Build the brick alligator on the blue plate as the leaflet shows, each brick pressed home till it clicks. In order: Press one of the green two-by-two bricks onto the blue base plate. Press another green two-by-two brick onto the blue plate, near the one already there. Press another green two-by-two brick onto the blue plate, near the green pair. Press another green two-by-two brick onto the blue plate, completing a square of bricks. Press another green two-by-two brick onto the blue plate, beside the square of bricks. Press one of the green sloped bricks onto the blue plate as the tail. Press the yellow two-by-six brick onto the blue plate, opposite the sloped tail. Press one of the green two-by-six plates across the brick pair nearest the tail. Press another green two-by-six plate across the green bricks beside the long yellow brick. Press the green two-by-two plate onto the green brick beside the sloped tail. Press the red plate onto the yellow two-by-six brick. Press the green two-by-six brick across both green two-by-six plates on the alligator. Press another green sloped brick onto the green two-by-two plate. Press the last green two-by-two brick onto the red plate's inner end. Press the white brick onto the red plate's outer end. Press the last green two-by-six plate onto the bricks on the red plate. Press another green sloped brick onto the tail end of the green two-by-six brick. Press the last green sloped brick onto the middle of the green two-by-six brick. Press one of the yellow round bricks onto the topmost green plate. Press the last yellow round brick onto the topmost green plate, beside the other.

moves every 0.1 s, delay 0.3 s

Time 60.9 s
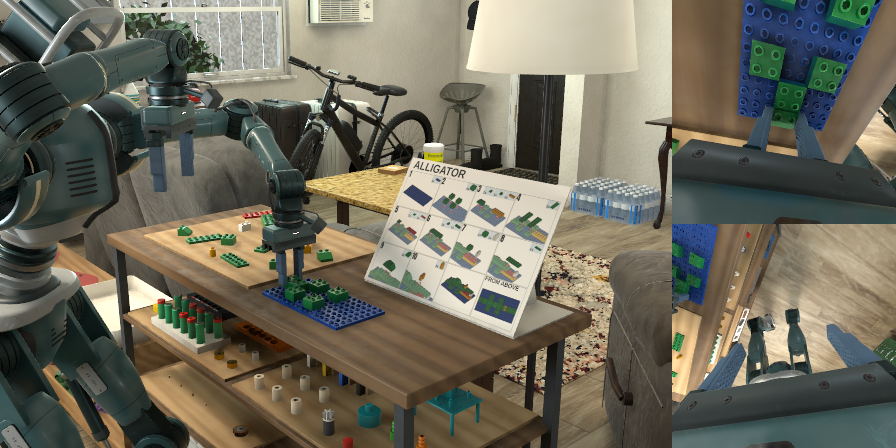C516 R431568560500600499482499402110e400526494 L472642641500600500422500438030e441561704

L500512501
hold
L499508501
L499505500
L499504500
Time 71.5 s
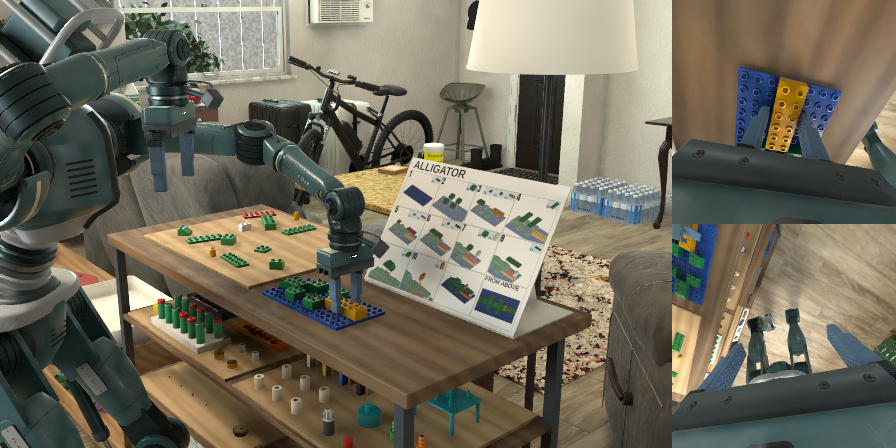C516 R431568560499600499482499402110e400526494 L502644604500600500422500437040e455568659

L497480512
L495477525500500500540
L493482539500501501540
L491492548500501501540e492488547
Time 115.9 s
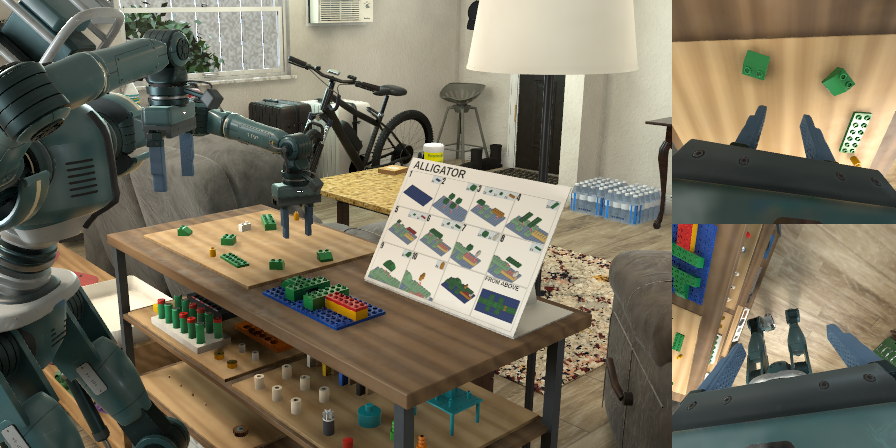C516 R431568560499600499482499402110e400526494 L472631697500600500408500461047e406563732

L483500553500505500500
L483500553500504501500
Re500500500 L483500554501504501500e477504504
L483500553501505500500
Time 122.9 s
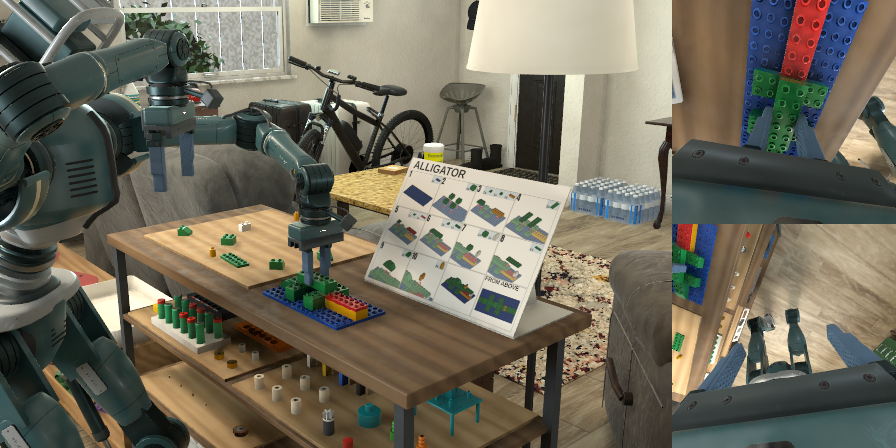C516 R431568560500600499482499402110e400526494 L487636622500600500422500437030e450565686

L500504500
L500507500
L500510500
L500513500
L500515500
L500517500
L500515500
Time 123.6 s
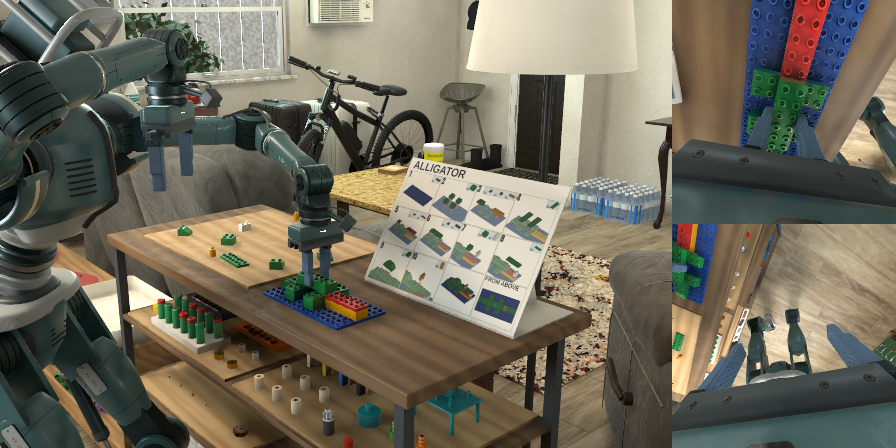C516 R430568560500600499482499402110e400526494 L487636622500600500422500437030e450565686

hold
L500510500
L500505500
L500504500
hold
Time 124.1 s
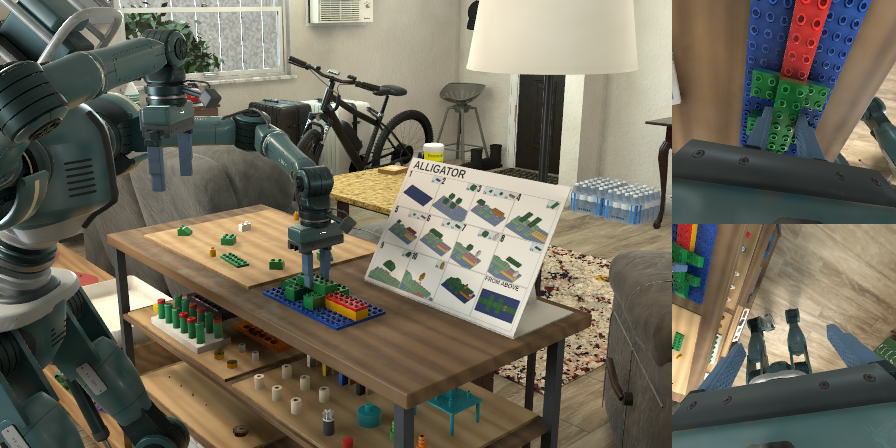C516 R430568560500600499482499402110e400526494 L487637622500600500422500437030e450565686

hold
hold
L500502500500500500505
L500500500500500500510
L500500500500500500509
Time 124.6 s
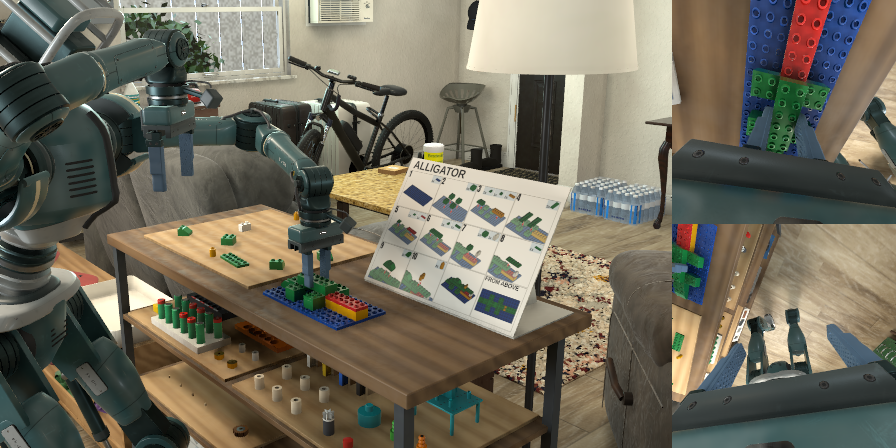C516 R430568560500600499482499402110e400526494 L487637622500600500422500437030e450565686

L500498500
L500492500
L499486502500501500500
L495480511500505500500
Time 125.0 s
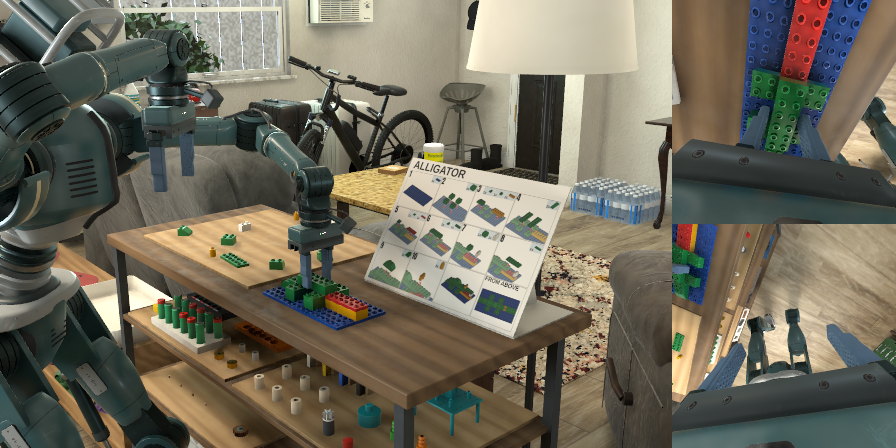C516 R431568560499600499482499402110e400526494 L487637622500600500422500437039e450565686

L490478521500510500507
L485484532500515501500
L481494538500518501500
L480500541500518500500
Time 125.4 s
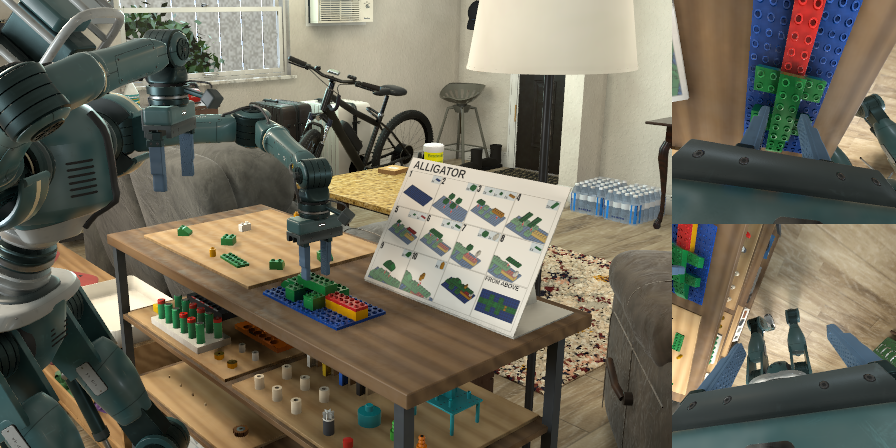C516 R431568560499600499482499402110e400526494 L486631624501600500420500440039e449563689

L480501541500518500500
L480501541501519501500
L481502541501519501500
L481503541500518500500e468499530
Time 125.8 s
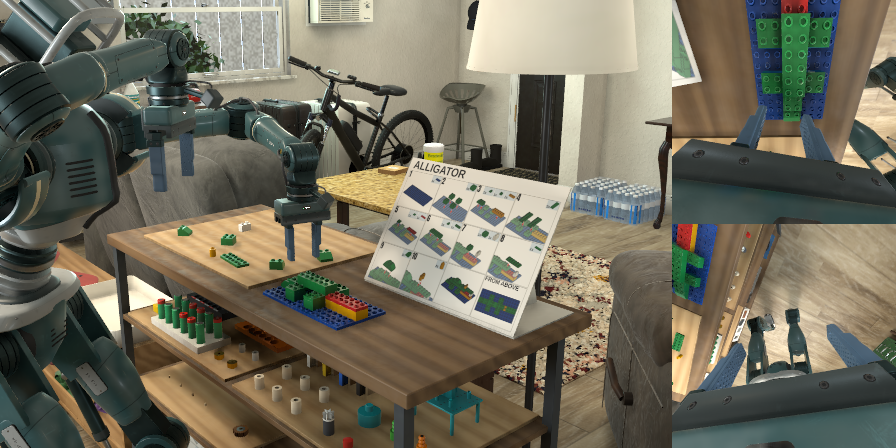C516 R431568560499600499482499402110e400526494 L479627640501600499408500461046e441561704

L480505541500518500500e466500529
L481509538500518501500e466501525
L484516534500516501500
L490517522500510500500
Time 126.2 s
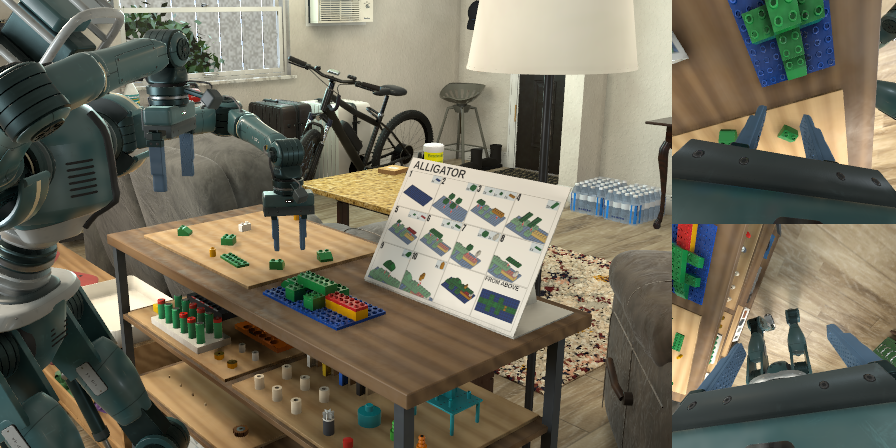C516 R431568560499600499482499402110e400526494 L470628657500600500401500488046e427561719

L495515511501505500500
L499509503
hold
hold
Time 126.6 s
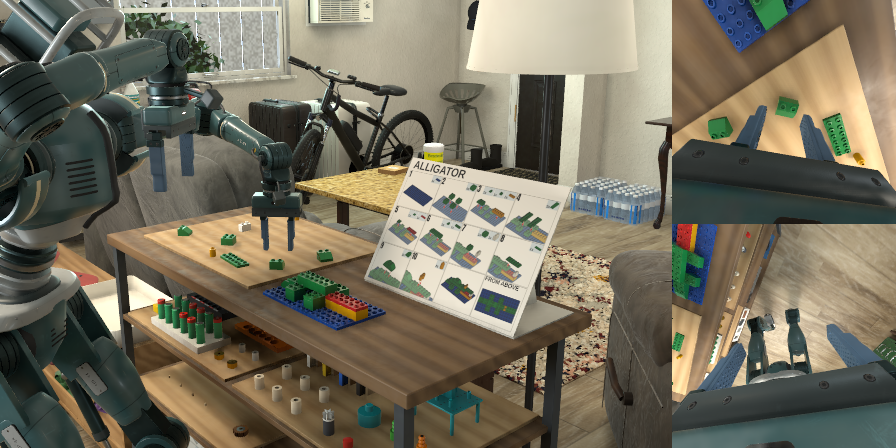C516 R431568560499600499482499402110e400526494 L464634671500600499401500510046e415562727

hold
L499506499
L497512498
L498514499
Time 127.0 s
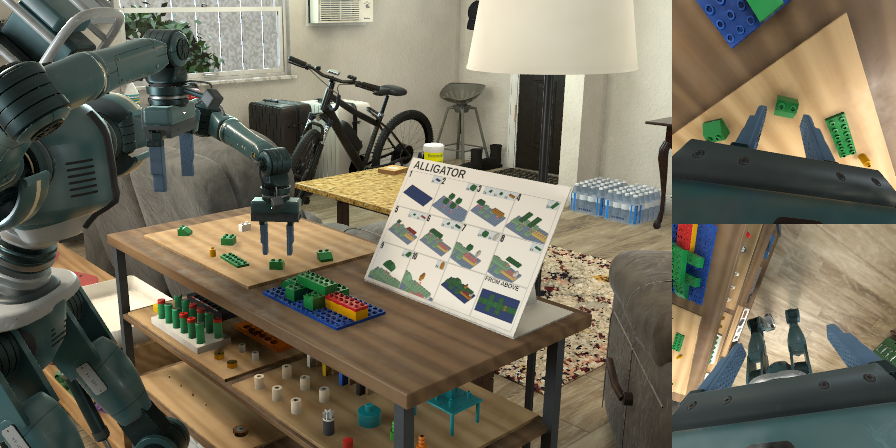C516 R431568560500600499482499402110e400526494 L463636672500600500401500512046e415563727

L499512500500500500491
L500508500
L500505500500500500460
L500502500500500500463
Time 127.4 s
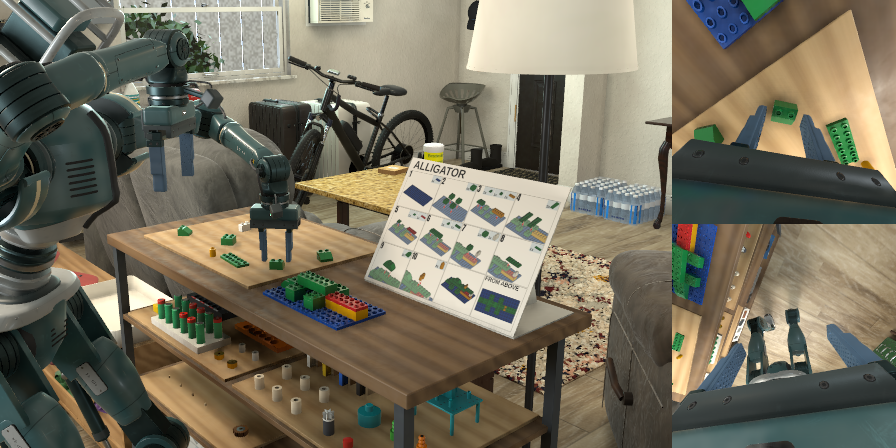C516 R431568560500600499482499402110e400526494 L463641672500600500401500512046e416564727

hold
hold
L500500500
L500495499500499500500
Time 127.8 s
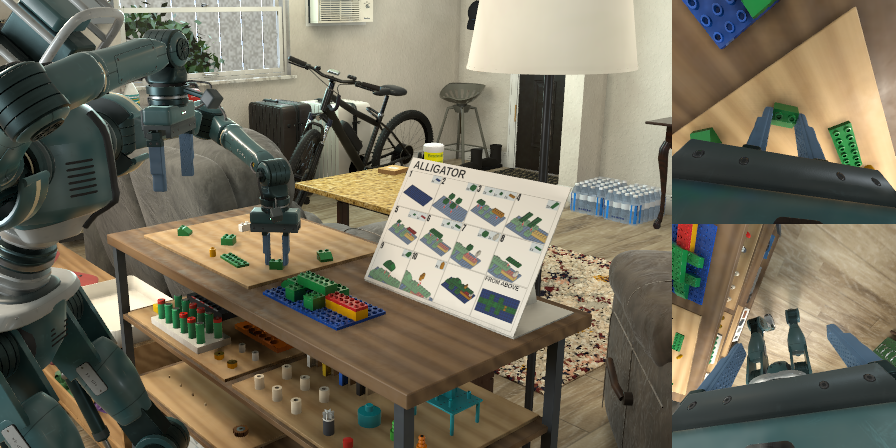C516 R431568560500600499482499402110e400526494 L463642672500600500401500512030e416564727

L502489496500497500500
L506482485500491500500
L511478472500483500500
L515478462500477500500
L517481458500475500500
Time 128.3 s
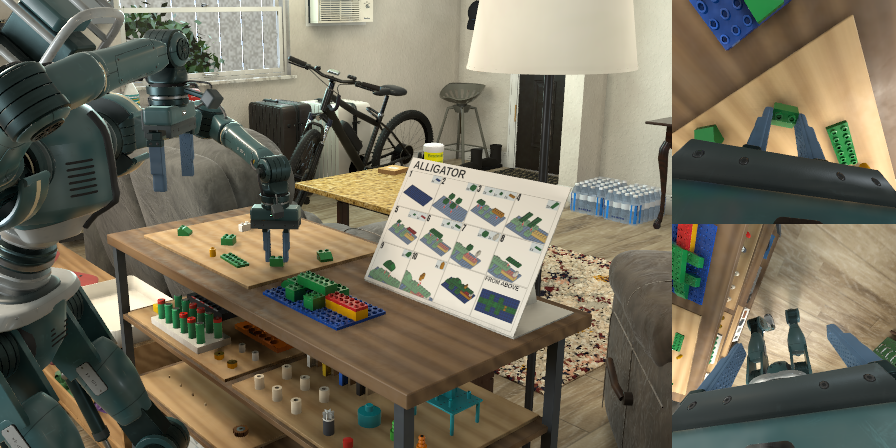C516 R431568560500600499482499402110e400526494 L463639670500600500400500508030e416564727

L518483456500473500500e534493469
L518485456500473500500e532490467
L517489457500474499500e529493466
L514495462500476499500
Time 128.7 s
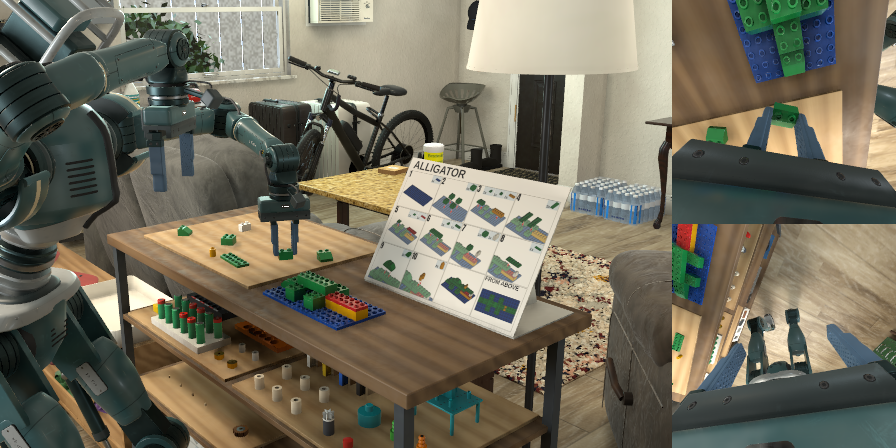C516 R431568560500600499482499402110e400526494 L470630654500600500403500474030e428562718

L509503475499484500500
L505509488499492500500
L502507496
hold
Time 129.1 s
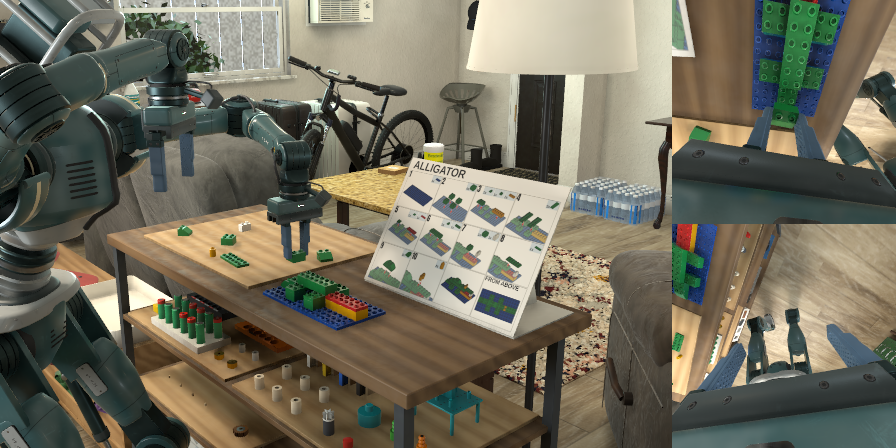C516 R431568560500600499482499402110e400527494 L476626637500600500419500441030e441559704

L500500500
hold
L500501500
L500506500
L500510500
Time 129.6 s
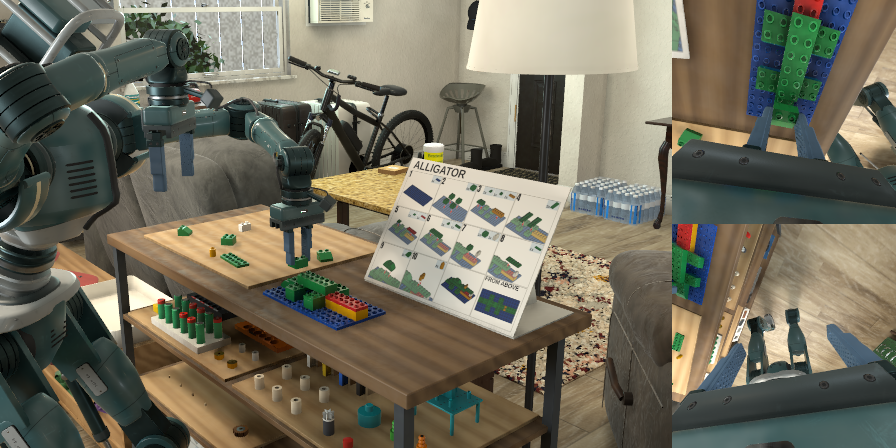C516 R431568560500600499482499402110e400526494 L477629635500600500422500438030e443561701

L500513501
L500512501
L501509499
L501506498
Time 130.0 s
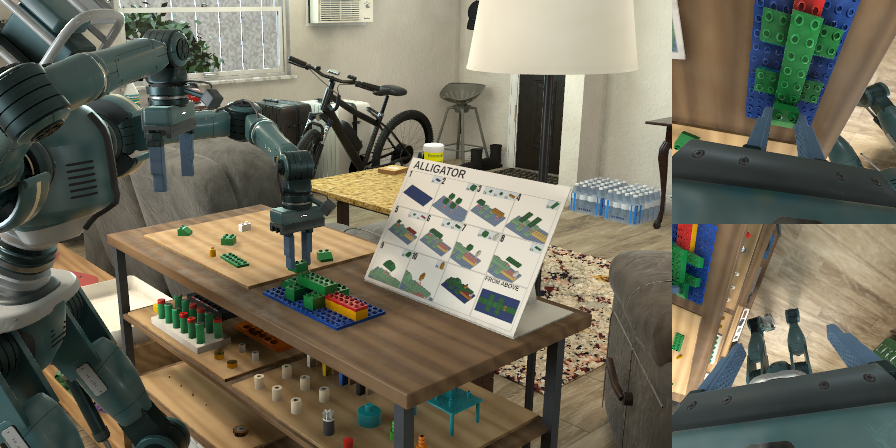C516 R431568560500600499482499402110e400527494 L477632635500600500422500438030e443562701

L500505499
L500504500
hold
hold
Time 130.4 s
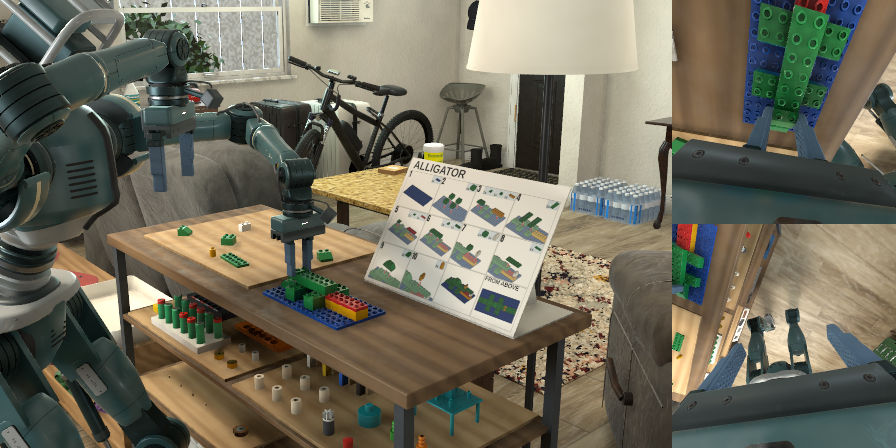C516 R431568560500600499482499402110e400526494 L477635635500600500422500438030e443563700

L499501501
L499501501500499500500
L500501501
L501501501
L501501500
L500502499
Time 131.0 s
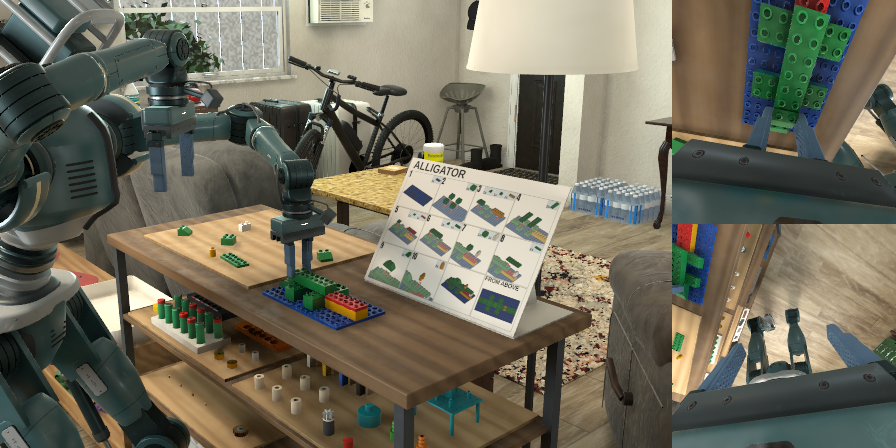C516 R431568560500600499482499402110e400527494 L477636635500600499422500437030e443564700

L499505499
L500508500
L500511500
L500512500
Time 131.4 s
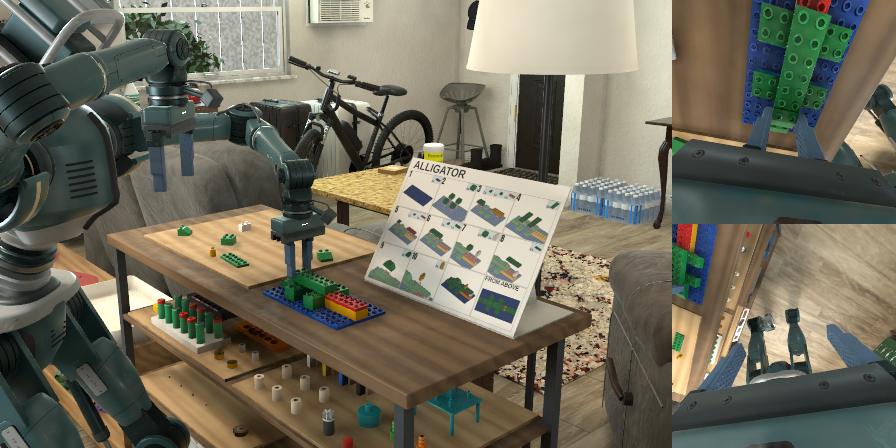C516 R431568560500600499482499402110e400526494 L477636635500600500422500437030e443564700

hold
hold
L500508500
L500505500
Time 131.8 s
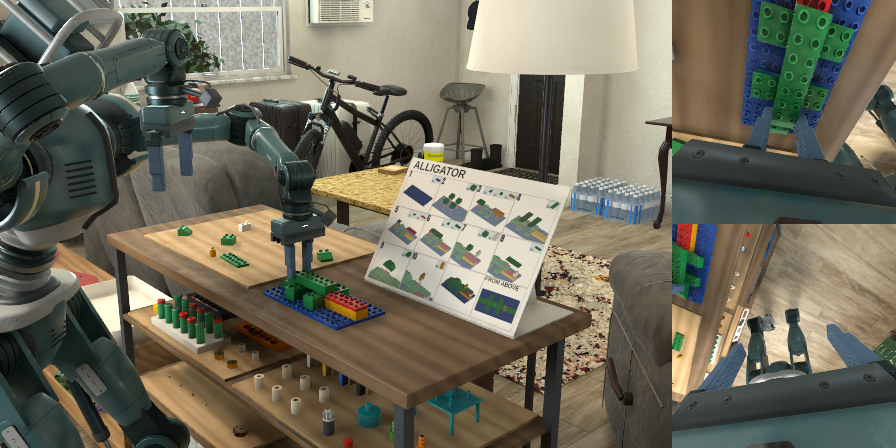C516 R430568560500600499482499402110e400526494 L477636635500600500422500437030e443564700

hold
L500504500
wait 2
L500502500500500500505
L500501500500500500510
L500500500500500500509
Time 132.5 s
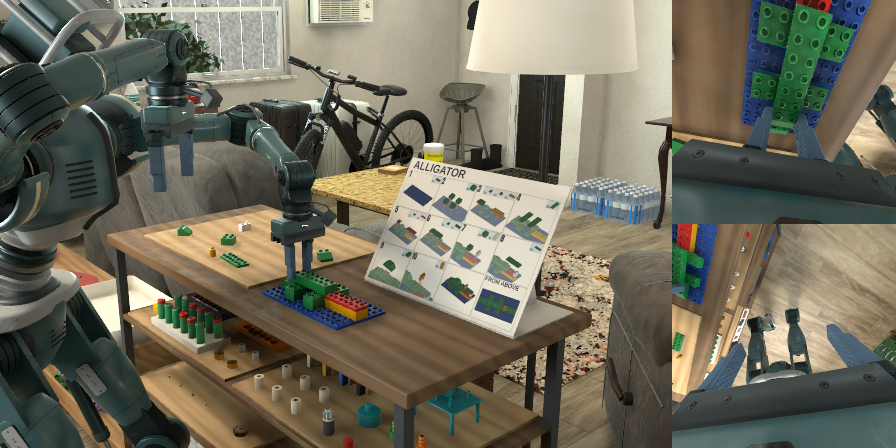C516 R430568560500600499482499402110e400527494 L477636635500600500422500437030e443564700

L500498500
L500492500
L499486502
L494481511500498500500
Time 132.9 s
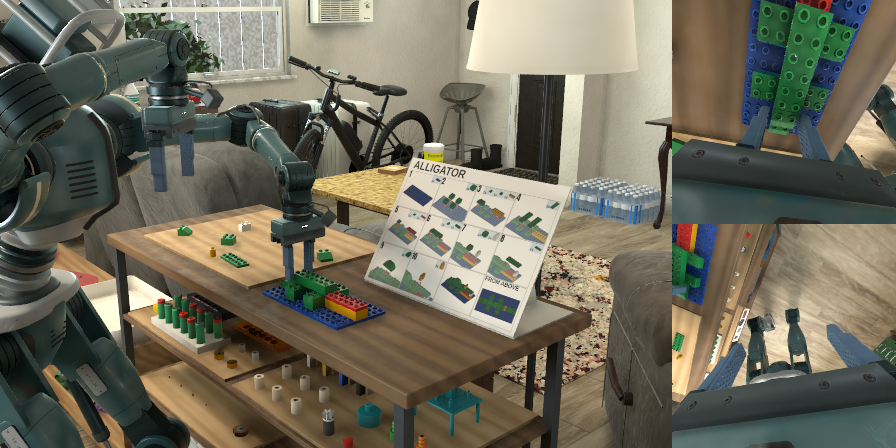C516 R431568560499600499482499402110e400527494 L477637635500600500422500437039e443564700

L486480523500494500507
L480486535500491500500
L475495543500490500500
L473500547500490501500e461497539
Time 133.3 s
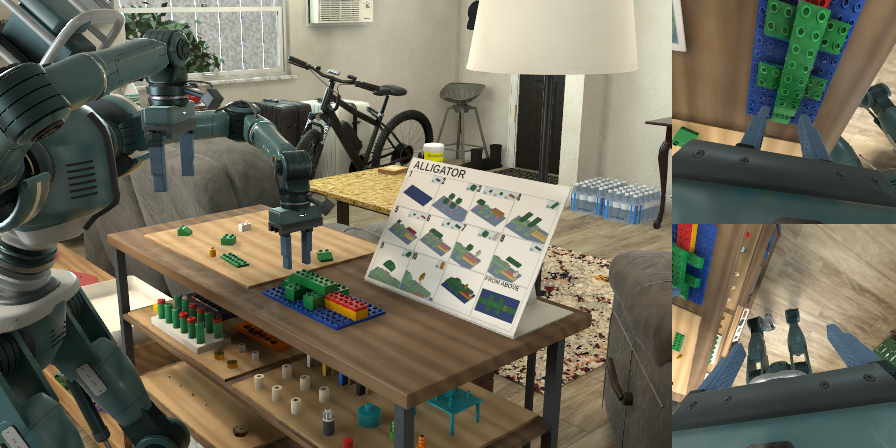C516 R431568560499600499482499402110e400526494 L474629640500600500425500434043e439561706

L473502547500489501500
L473503546501489500500
L473503547501489500500
L473502547500489501500
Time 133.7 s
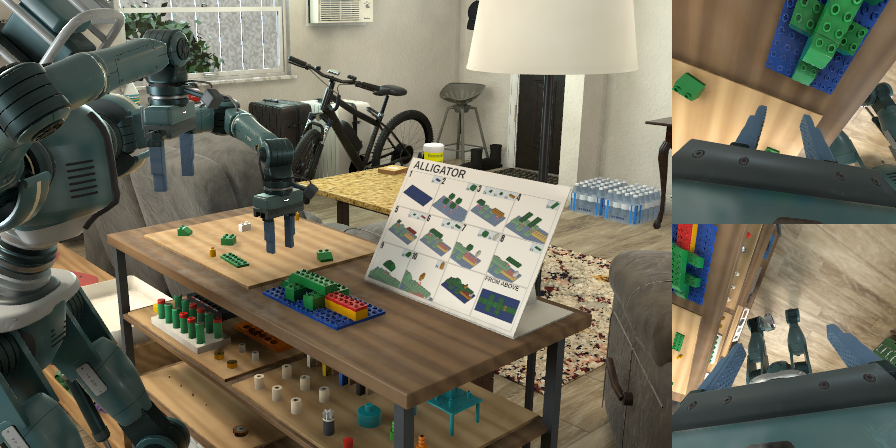C516 R431568560500600499482499402110e400526494 L463628659500600499436500423046e423560722

L473502547500489501500
L474502546500490501500
L474503546501490500500
L473503547501489500500
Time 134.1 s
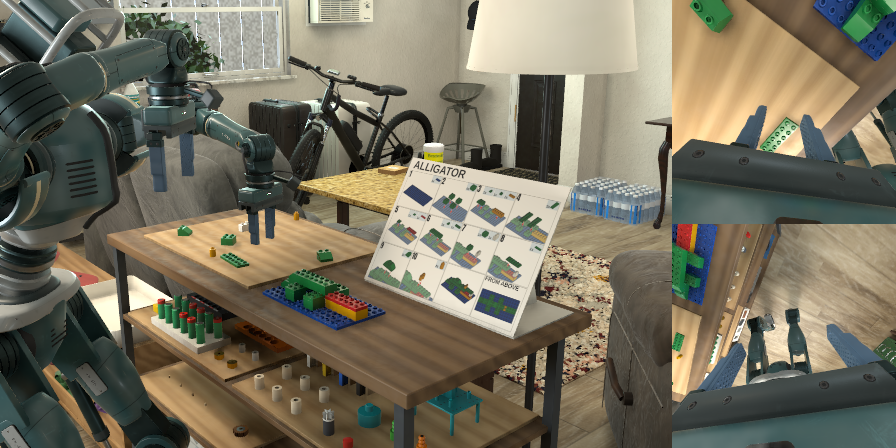C516 R431568560499600499482499402110e400526494 L453629677500600499448500414046e406562732

L473502546500489500500
L473502546500489501500e446504499
L473503546500490501500e452504495
L476507543501490500500e459504493
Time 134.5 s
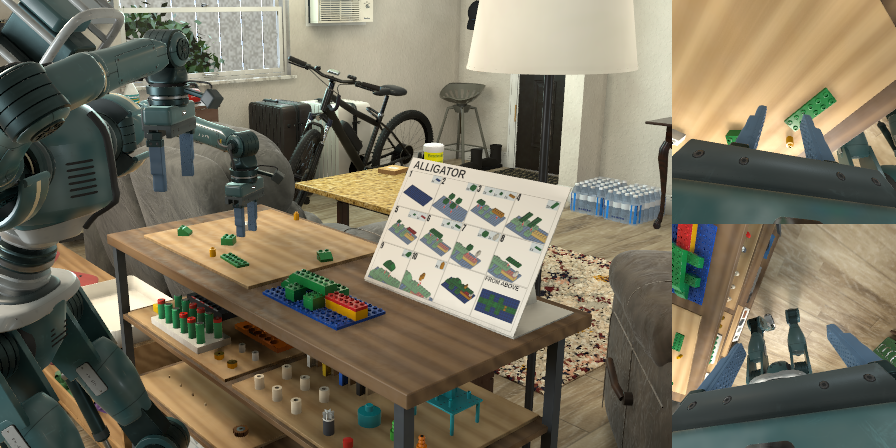C516 R431568560499600499482499402110e400526494 L442630697501600500463500407046e381564737

L478510538501491500500
L485512525500494500500
L492512513500497500500
L498507505
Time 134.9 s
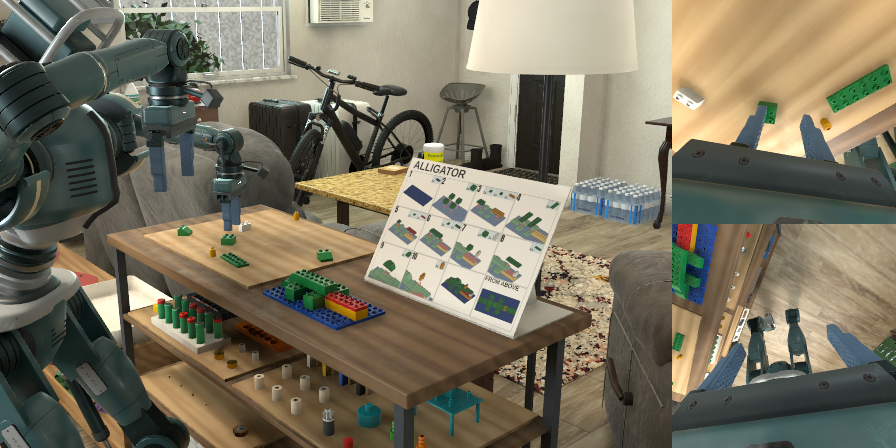C516 R431568560500600499482499402110e400526494 L431632716500600500477500403046e360565735

hold
L500500500
hold
L500501500
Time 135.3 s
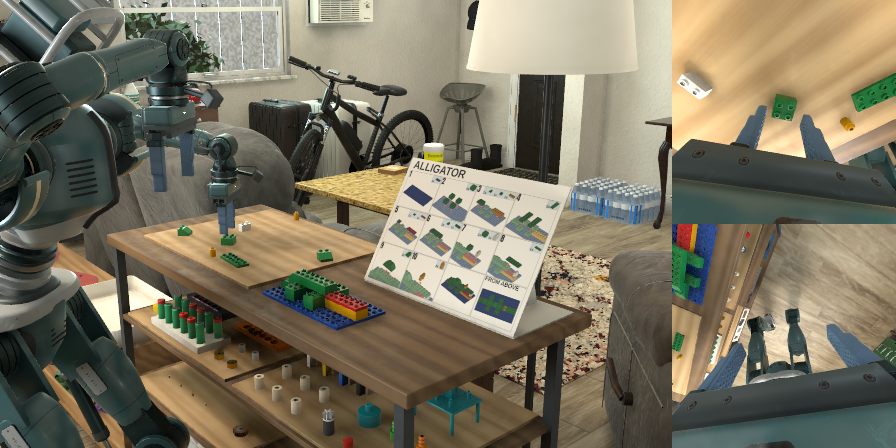C516 R431568560500600499482499402110e400526494 L428636721500600500481500402046e354565734

L501507500
L502513500
L502514500
L500512500500500500491
L500508500
L500505500
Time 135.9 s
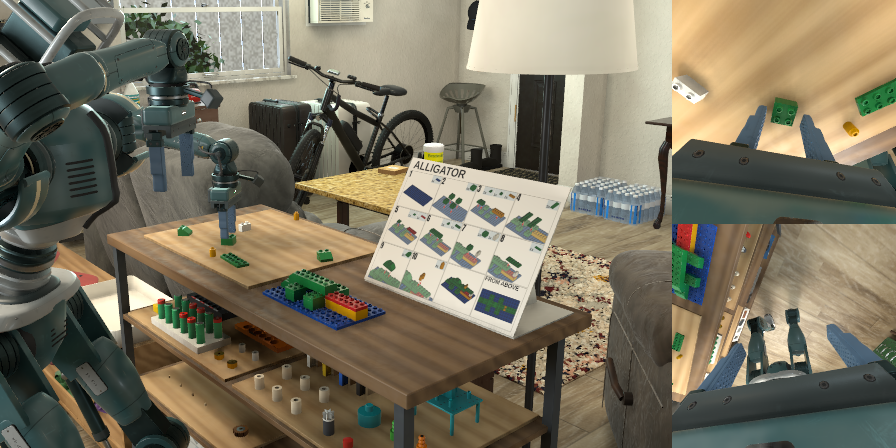C516 R431568560500600499482499402110e400526494 L428640721500600500481500402046e356565734

hold
hold
L500500500500500500462
hold
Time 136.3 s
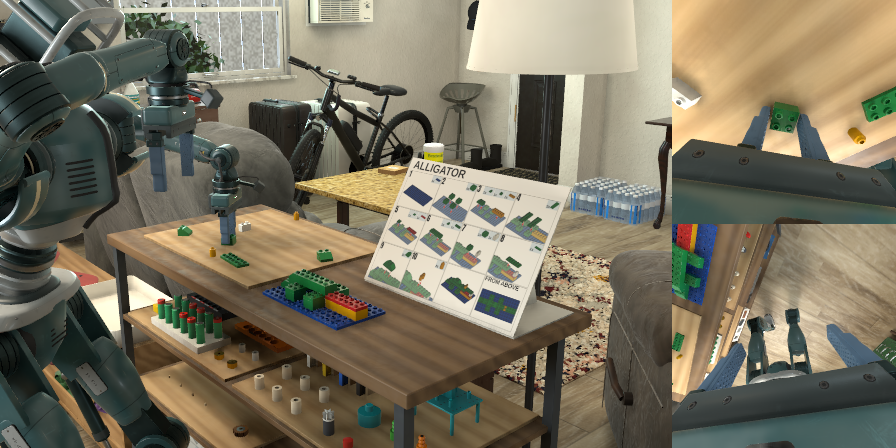C516 R431568560500600499482499402110e400526494 L428643721500600500481500402037e357565735

hold
hold
L501499499
L502493498
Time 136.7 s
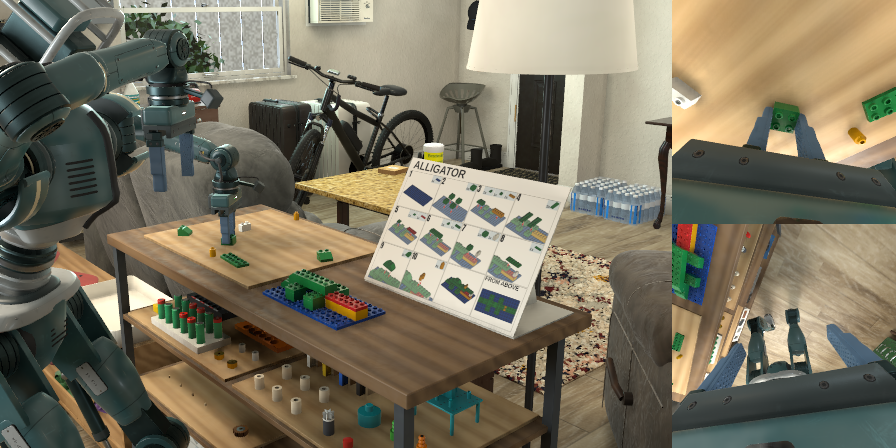C516 R431568560500600499482499402110e400526494 L428643721500600500481500402030e357565735

L504487494500501500500
L511484481500504500500e512504502
L521484466500507500500
L527487457500508500500
L529490453500508501500
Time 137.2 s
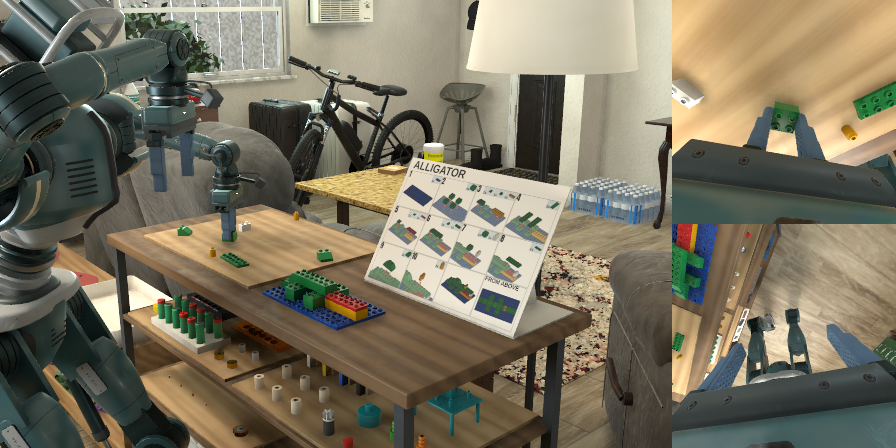C516 R431568560500600499482499402110e400526494 L429639719500600500480500402030e357565735

L530492453500508500500
L530493452500509500500
L529493452500509500500
L530492452499508500500
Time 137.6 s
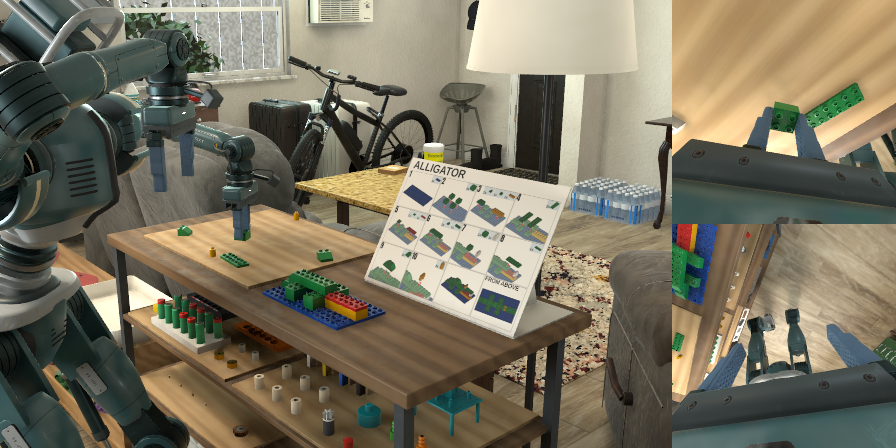C516 R431568560500600499482499402110e400526494 L441634701500600500468500405030e373565737

L530492452499508499500
L530492452500509499500
L530493453500509500500e553492472
L530493453499508500500e550490468
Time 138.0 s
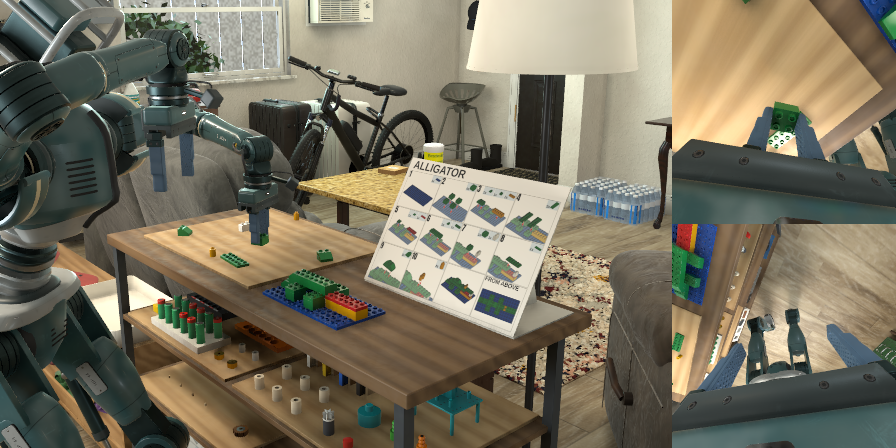C516 R431568560500600499482499402110e400526494 L454630680499600500457500410030e399563734

L530492452499508499500e546491465
L529492453500509499500e541495464
L530492452500509500500
L529493452499509500500
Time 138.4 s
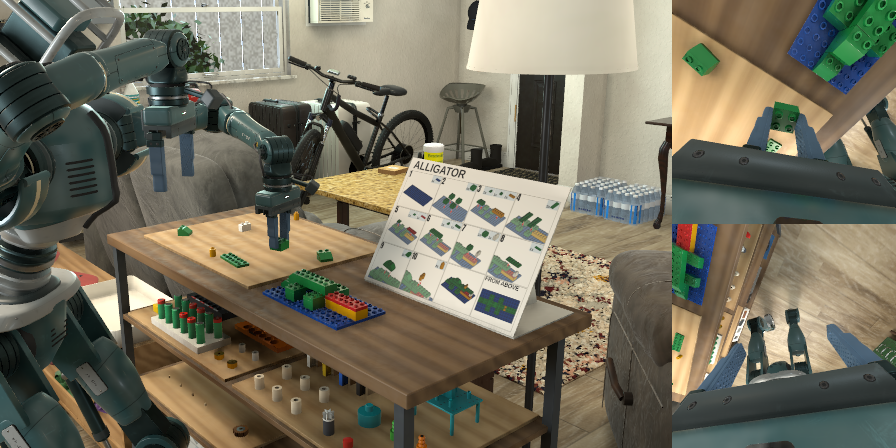C516 R431568560500600499482499402110e400526494 L467627659500600500445500416030e423559722

L529493453499509499500
L529493453500508499500
L530493453500508500500
L530495453500509500500
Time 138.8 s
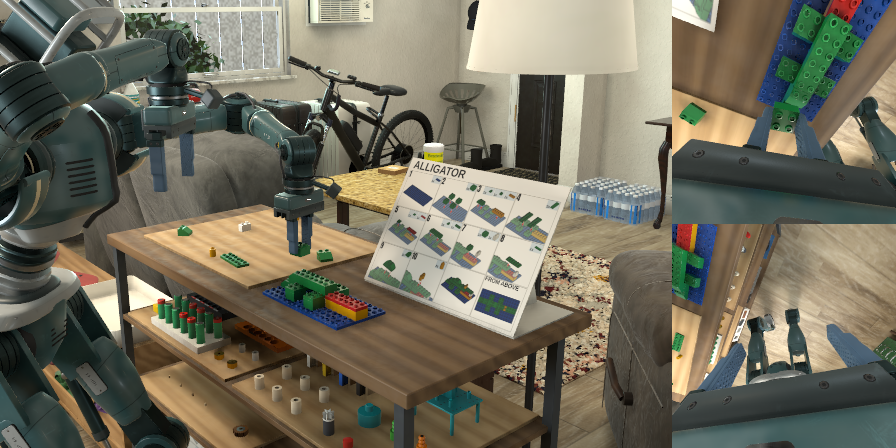C516 R431568560500600499482499402110e400526494 L481623636500600500433500426030e443558700

L527504456500508499500
L523514463499506499500
L515518478499504499500
L507516491500502499500
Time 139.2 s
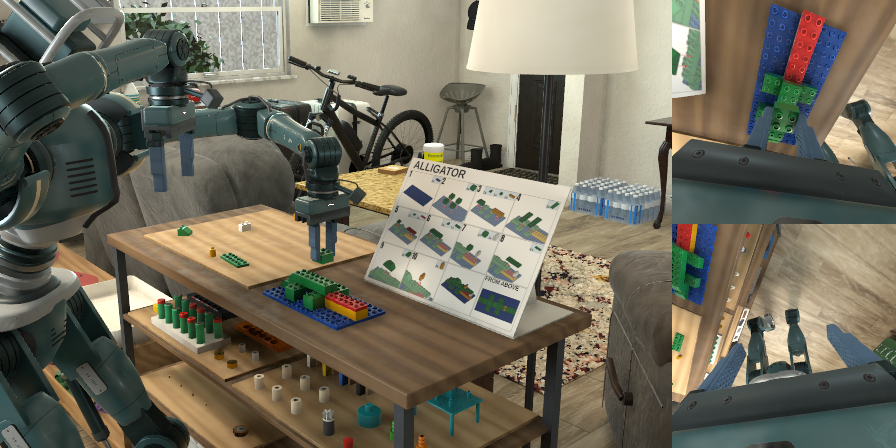C516 R431568560500600499482499402110e400526494 L492622618499600501425500433030e451558683

L503510499
hold
hold
hold
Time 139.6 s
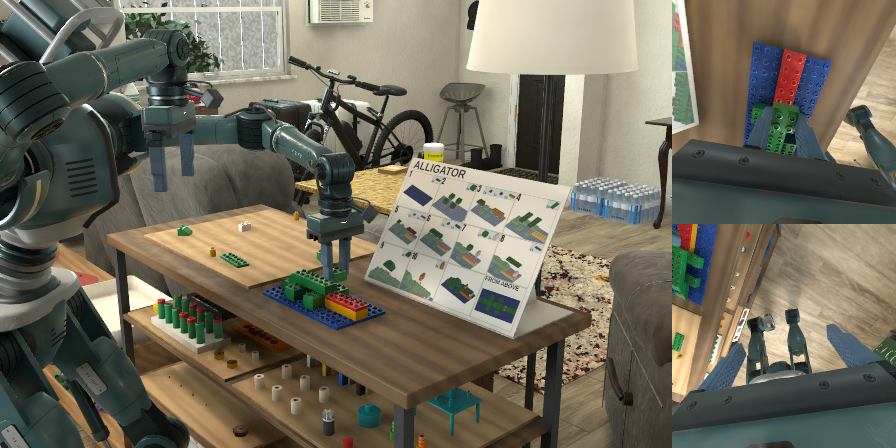C516 R431568560500600499482499402110e400526494 L497628609500600500422500437030e454562670

L499505501
L499510502500501500500
L500513502
L501513501
L500510500
